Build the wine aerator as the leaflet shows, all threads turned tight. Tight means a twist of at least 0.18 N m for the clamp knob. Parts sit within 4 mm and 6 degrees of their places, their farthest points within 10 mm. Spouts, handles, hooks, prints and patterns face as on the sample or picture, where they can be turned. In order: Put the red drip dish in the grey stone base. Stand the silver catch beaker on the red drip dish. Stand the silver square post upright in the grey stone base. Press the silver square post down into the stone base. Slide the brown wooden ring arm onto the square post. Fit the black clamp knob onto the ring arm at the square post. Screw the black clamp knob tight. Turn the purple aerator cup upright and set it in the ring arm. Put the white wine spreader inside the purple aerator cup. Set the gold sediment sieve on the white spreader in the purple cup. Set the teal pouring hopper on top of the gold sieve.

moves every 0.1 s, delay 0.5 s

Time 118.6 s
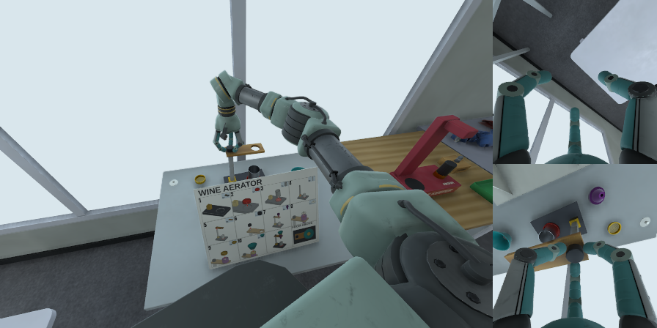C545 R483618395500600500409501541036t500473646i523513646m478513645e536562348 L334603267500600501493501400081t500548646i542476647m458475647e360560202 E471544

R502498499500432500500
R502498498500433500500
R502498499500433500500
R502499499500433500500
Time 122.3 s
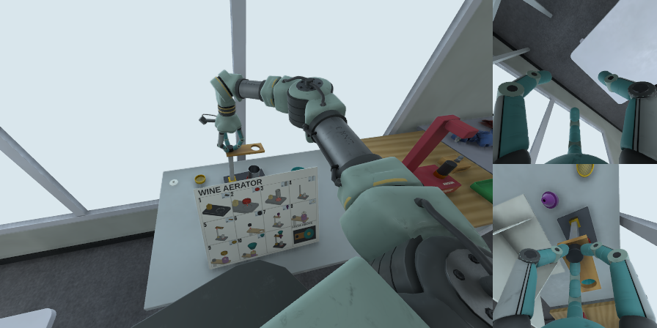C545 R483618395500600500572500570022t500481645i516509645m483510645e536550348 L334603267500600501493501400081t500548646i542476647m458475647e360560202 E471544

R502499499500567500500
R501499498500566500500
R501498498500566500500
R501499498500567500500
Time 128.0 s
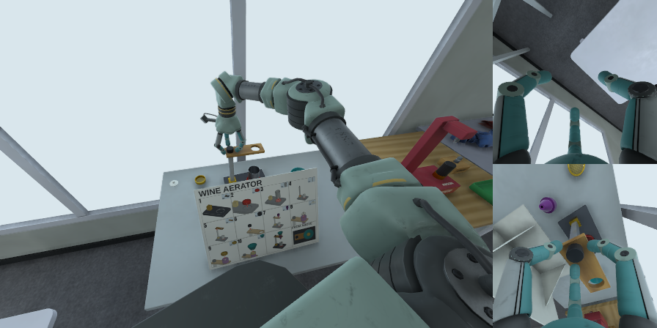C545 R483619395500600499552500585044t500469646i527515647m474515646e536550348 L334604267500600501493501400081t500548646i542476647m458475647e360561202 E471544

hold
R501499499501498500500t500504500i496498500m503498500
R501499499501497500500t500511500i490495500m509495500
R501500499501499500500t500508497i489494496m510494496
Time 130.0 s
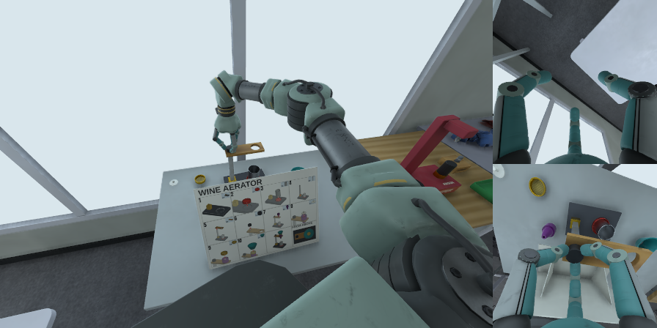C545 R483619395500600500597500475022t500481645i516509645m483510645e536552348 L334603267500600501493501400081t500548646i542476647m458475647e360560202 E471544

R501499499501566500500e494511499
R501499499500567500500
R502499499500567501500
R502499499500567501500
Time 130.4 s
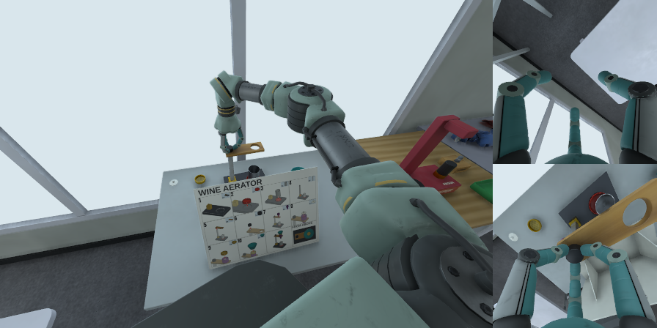C545 R483619395500600500546500411022t500481645i516509645m483510645e537554348 L334603267500600501493501400081t500548646i542476647m458475647e360560202 E471544

R502499499500566500500
R501499499500567500500i468482474m533480473
R501499499500567500500
R502499499500567500500
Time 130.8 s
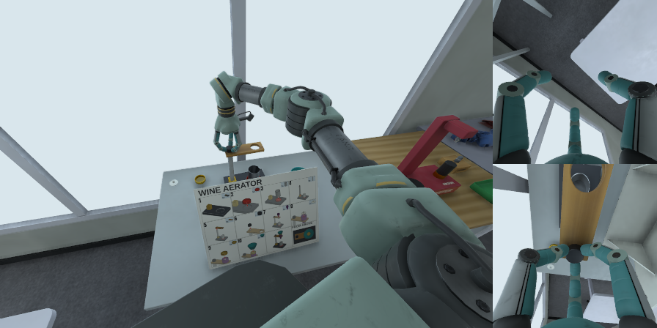C545 R483620395500600500457500410022t500481645i516509645m483510645e537558348 L334604267500600501493501400081t500548646i542476647m458475647e360561202 E471544

R502499499500566500500
R502499499500567500500
R502499499501563500500
R502499499500544500500
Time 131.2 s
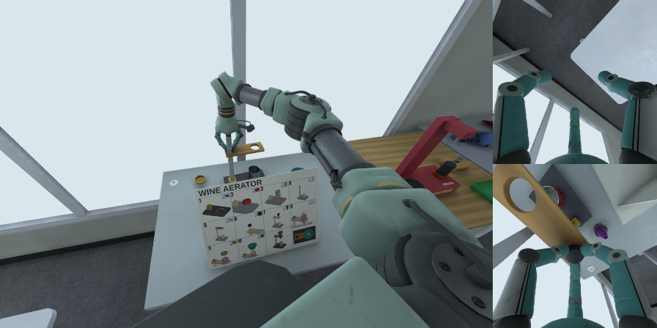C545 R483620395500600500408500461022t500481645i516509645m483510645e536560348 L334604267500600501493501400081t500548646i542476647m458475647e360561202 E471544

R502499499500522500500t500524486i469483477m531481476
Rt500519490i475487484m525484483
Ri474486483m525483482
Rt500522487i471485479m528481478
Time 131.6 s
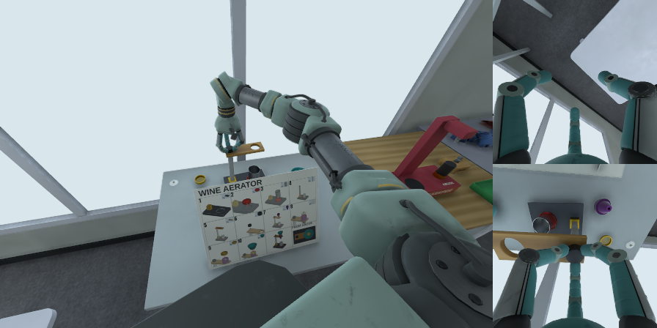C545 R483620395500600500409500541022t500481645i516509645m484510645e536563348 L334604267500600501493501400081t500548646i542476647m458475647e360561202 E471544

Rt500518490i476487484m524485484
R502499499500501500500t500507497i491495496m509495496
R502499499500503500500t500499500i501500500m500501500
R502499499500504500500t500498500i502501500m498501500
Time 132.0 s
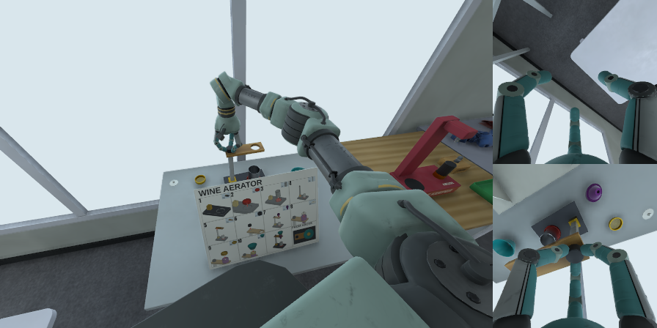C545 R483620395500600500424500565022t500481645i516509645m484511645e536563348 L334604267500600501493501400081t500548646i542476647m458475647e360561202 E471544

R502499499500500501500t500497500i502502500m497501500
R502499499500480501500t500496500i503502500m497501500
R502498499500457500500t500493501i507504501m494503501
R501497498500440500500i506504501m494503501
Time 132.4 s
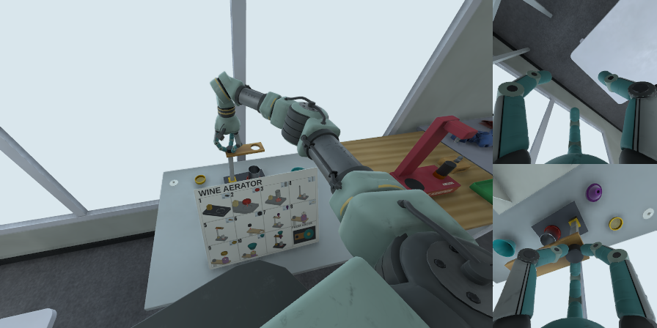C545 R483619395500600500426500567026t500479645i518510645m482512645e536563348 L334604267500600501493501400081t500548646i542476647m458475647e360561202 E471544

R501497498500434500500t500496501i505503501
R501498499500433500500t500498501m497501501
R502499499500433500500t500498501
R502499499500434500500
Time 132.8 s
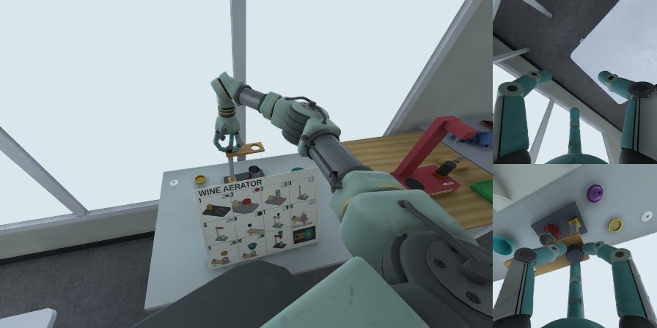C545 R483620395500600500413500550034t500475645i521512645m479513645e536562348 L334604267500600501493501400081t500548646i542476647m458475647e360561202 E471544

R502498499500434500500
R502498499500434500500e494498500
R502499499500433500500
R501499499500433500500
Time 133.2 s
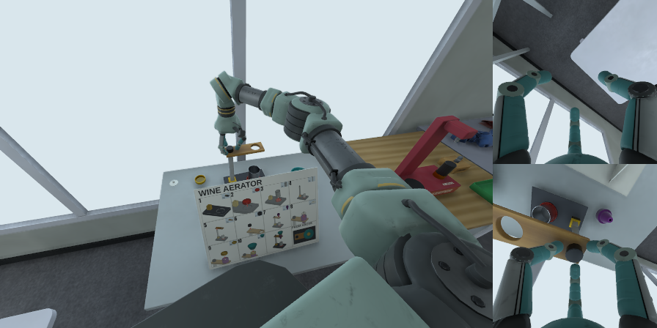C545 R483619395500600500404500471044t500470647i526515646m474515647e536559348 L334604267500600501493501400081t500548646i542476647m458475647e360561202 E471544

R501499499500433500500
R501498499500433500500
R502499498500437500500
R502498499500456501500
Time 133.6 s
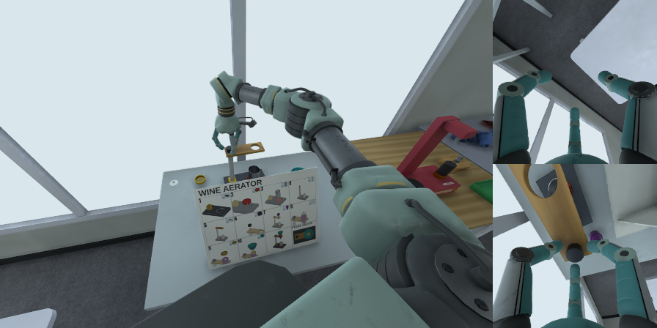C545 R483619395500600500456500410044t500470647i526515646m474515647e536557348 L334603267500600501493501400081t500548646i542476647m458475647e360561202 E471544

hold
R502499499
hold
R502499498500500500500
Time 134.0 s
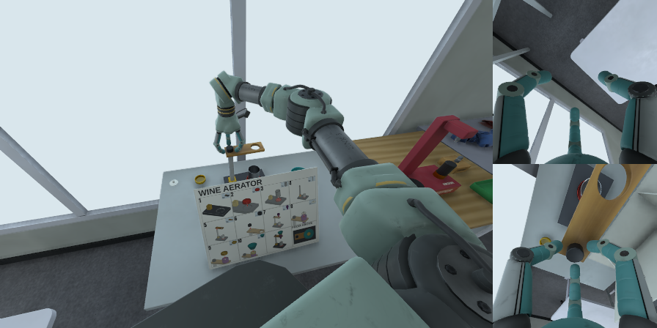C545 R483619395500600500536500407044t500470647i526515646m474515647e536555348 L334603267500600501493501400081t500548646i542476647m458475647e360560202 E471544

R502499499
hold
R501499499
Rt500505500i497498500m504498500
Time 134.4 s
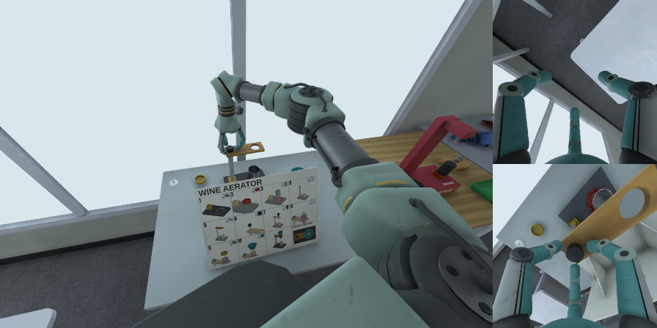C545 R483619395500600500553500415044t500470647i526515646m474515647e537554348 L334603267500600501493501400081t500548646i542476647m458475647e360560202 E471544

R501499499500498500500t500509500i493496500m507496500
R502499499499497500500t500510497i489494496m512493496
R502500499499499500500t500503500i498499500m502498500
R502500499500503500500t500503501i497499501m503498501
R503500498500507500500t500509497i490494496m510494496
R503499498500509500500t500521489i474485485m526485484
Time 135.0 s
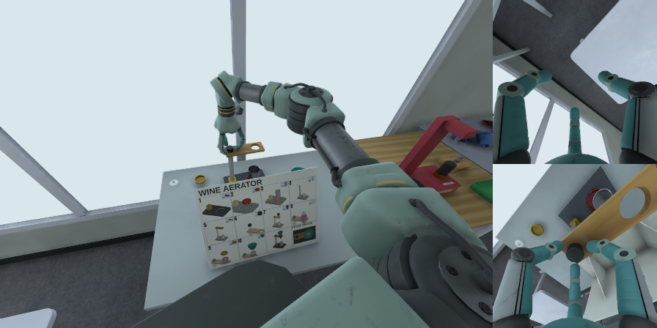C545 R483619395500600500553500416037t500474647i523513647m477514647e537554348 L334603267500600501493501400081t500548646i542476647m458475647e360560202 E471544

R503499498500507500500t500521489i475485484m525486483
Rt500517491i479488487m521488487
Rt500515493i481489489m519489489
Ri481490489m518489489
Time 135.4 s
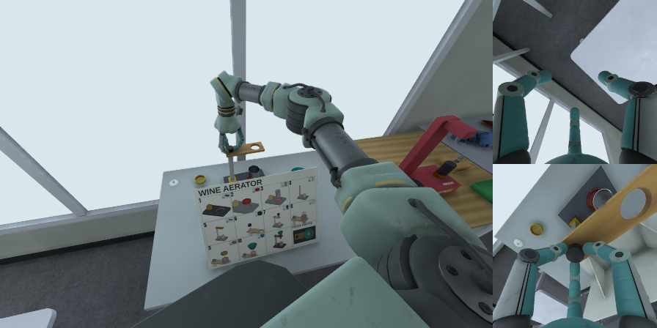C545 R483619395500600500552500415025t500480647i518511646m482510647e536554348 L334603267500600501493501400081t500548646i542476647m458475647e360560202 E471544

Rt500514493
R502498499500501500500i481490490m517489490
R502499499500508500500
R502499499500514500500
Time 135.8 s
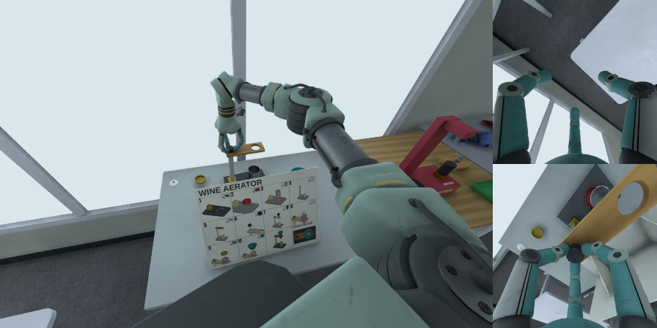C545 R483619395500600500547500411023t500481646i518510646m484510645e537555348 L334603267500600501493501400081t500548646i542476647m458475647e360560202 E471544

R502499499500519500500
R502499499500521500500t500516492i478489488m519487488
R502499498500521500500t500517492i478489487
R502500498500521500500m519486488
R502500498500521500500t500516492i478490487
R502500499500521500500
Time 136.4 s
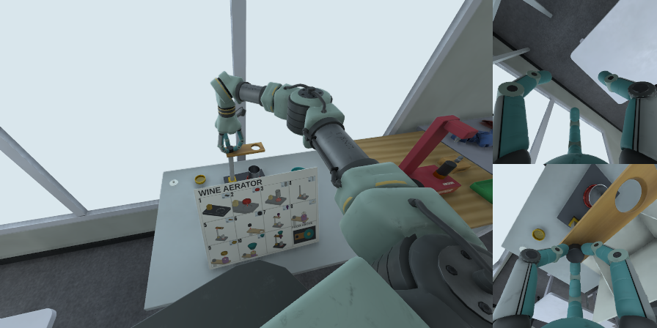C545 R483619395500600500537500407023t500481646i518509646m484510645e537555348 L334603267500600501493501400081t500548646i542476647m458475647e360560202 E471544

R502500499500521500500i477491488m517486489
R502500499500521500500
R502500499500521500500
R502500499500521500500
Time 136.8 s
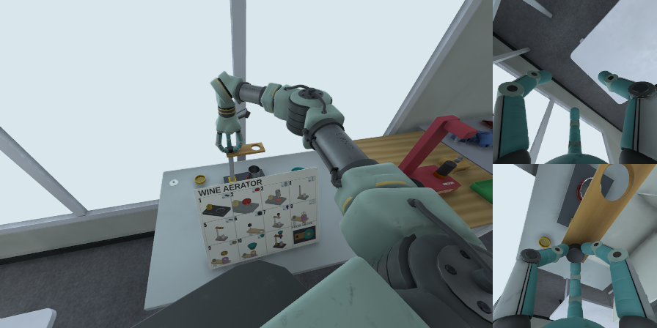C545 R483619395500600500512500401023t500481646i518509646m485510645e537556348 L334603267500600501493501400081t500548646i542476647m458475647e360560202 E471544

R502500499500517500500i477493488m516485489
R502500499500512500500
R502500498500508500500i476494488m514483489
R502500498500507501500
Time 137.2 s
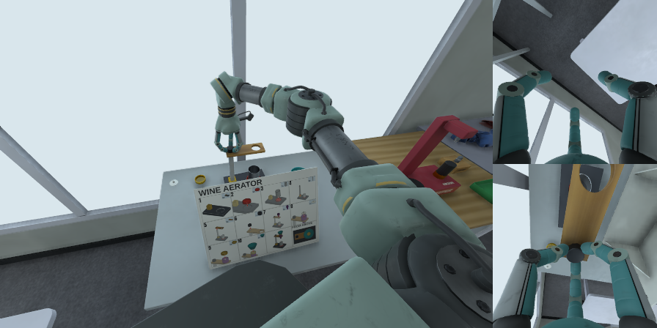C545 R483619395500600500486500401023t500481646i519508646m485511645e537556348 L334603267500600501493501400081t500548646i542476647m458475647e360560203 E471544

R502500499500507501500
R502500499500508500500i475495487m514483489
R502499499500508500500
R502499499500498500500
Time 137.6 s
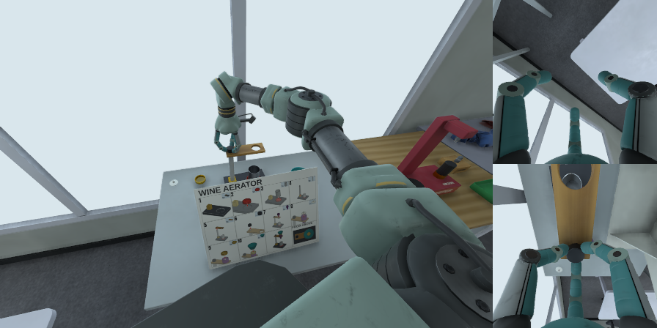C545 R483619395500600500467500405023t500481646i519508646m486511645e537557348 L334603267500600501493501400081t500548646i542476647m458475647e360560203 E471544

hold
Rt501516492i475496487m514482489
hold
hold
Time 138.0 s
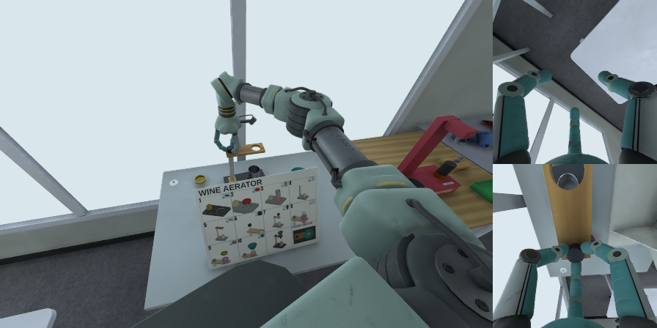C545 R483619395500600500460500409023t500481646i519508646m485511645e537557348 L334603267500600501493501400081t500548646i542476647m458475647e360560203 E471544

R502499499500504501500
R502499499500507501500t501516492i474495487m515481488
R502500499500510500500
R502500499500510500500
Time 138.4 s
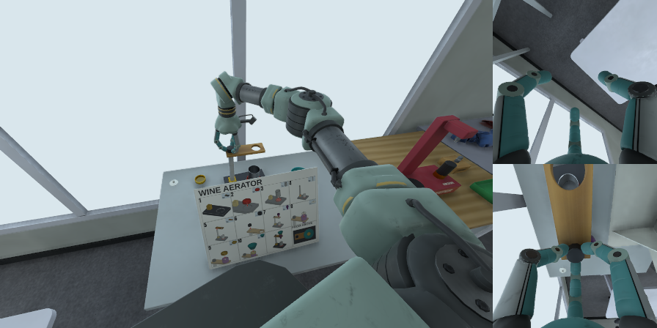C545 R483619395500600500463500407023t500481646i518509645m485510645e537557348 L334603267500600501493501400081t500548646i542476647m458475647e360560202 E471544

R502500498500508500500
R502499499500498500500
R502499499500496500500
hold
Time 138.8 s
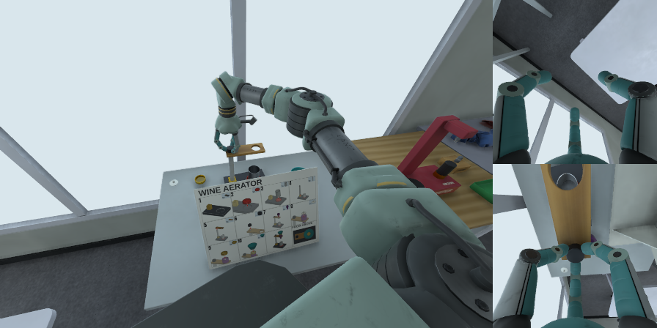C545 R483619395500600500458500409022t500481646i518509645m485510645e537557348 L334603267500600501493501400081t500548646i542476647m458475647e360560202 E471544

hold
Rt501516492i474496486m514481488
R502499499500500500500t501512494i481496491m511487492
R502499499500497500500t500503499i494499498m503496498
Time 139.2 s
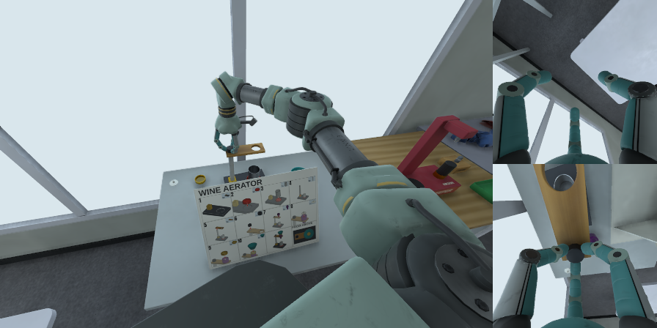C545 R484619395500600500456500410022t500481646i518509645m484510645e537557348 L334603267500600501493501400081t500548646i542476647m458475647e360560202 E471544

R502498499500495500500t500499500i501500500m500501500
R502498499500494500500t500498500i502501500m499501500
R501497499500494501500t500497500i503502500m498501500
R501496499t500496500i503502500m496501500
R502494499t500490500i508505500m490504500
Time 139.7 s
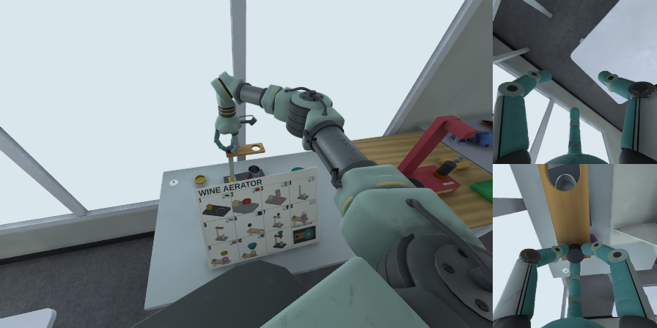C545 R484619395500600500458500409024t500481646i518509645m483510646e537557348 L334603267500600501493501400081t500548646i542476647m458475647e360560202 E471544

Ri507505501
hold
hold
hold
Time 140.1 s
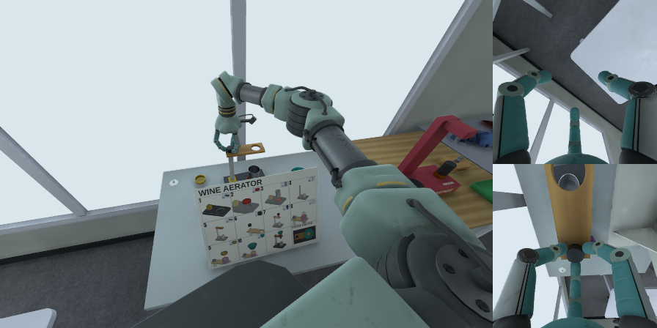C545 R483619395500600500465499406030t500477646i521511646m481512646e537556348 L334603267500600501493501400081t500548646i542476647m458475647e360560202 E471544

R501497499t500498501i501501500m499501501
R501488498t500493501i506504500m494504501
R498478495
R488472485t500495500
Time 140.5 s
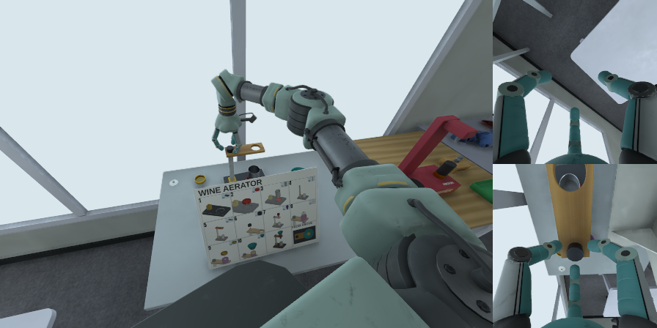C545 R484618395499600500465499406048t500468646i528516647m472516646e537556348 L334603267500600501493501400081t500548646i542476647m458475647e360560202 E471544

R477476474
R467490464500501499500
R463507460
R466527463500502500500
R473541470
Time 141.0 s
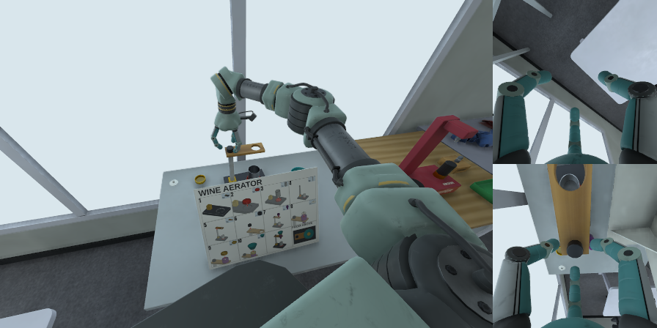C545 R483613394499600500465500406059t500462647i533519647m467519647e537552348 L334603267500600501493501400081t500548646i542476647m458475647e360560202 E471544

R483552480500502500500
R490557486
R495559492500501500500
R498558495500501500500
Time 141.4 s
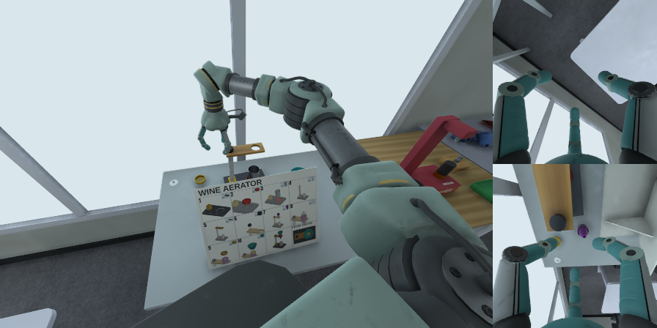C545 R471611383500600500464500407062t500461647i534520647m466520647e532553348 L334603267500600501493501400081t500548646i542476647m458475647e360560203 E471544

R500552497
R501544498
R501533499
R502524499
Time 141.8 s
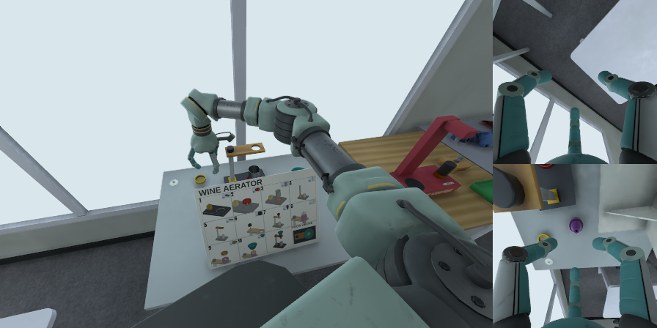C545 R464630375501600500462500407062t500461647i534520647m466520647e528566346 L334603267500600501493501400081t500548646i542476647m458475647e360560203 E471544

R502513499
hold
hold
hold
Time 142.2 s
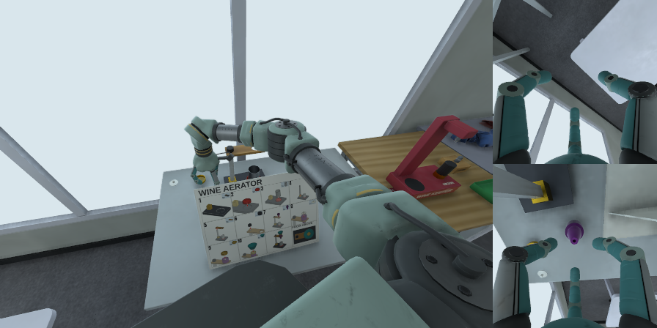C545 R463649375501600500461500408062t500461647i534520647m466520647e525576343 L334603267500600501493501400081t500548646i542476647m458475647e360560202 E471544

R502509500500501501500t500505500i496498500m504497500
R502520500i496497500m505497500
R502530499t500505500i496497500m505497500
R501532499t500505500i496497500m505497500
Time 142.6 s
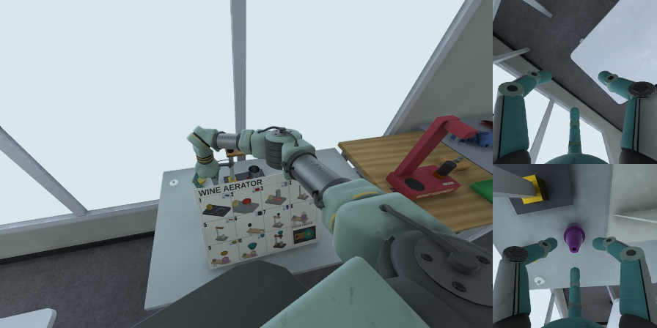C545 R463654375501600500461500408062t500461647i534520647m466520647e525578343 L334603267500600501493501400081t500548646i542476647m458475647e360560202 E471544

R502529499t500505500i496498500m505497500
R502522499t500505500i495498500m505497500
R502512500t500505500i495498500m505497500
Rt500505500i496498500m505497500
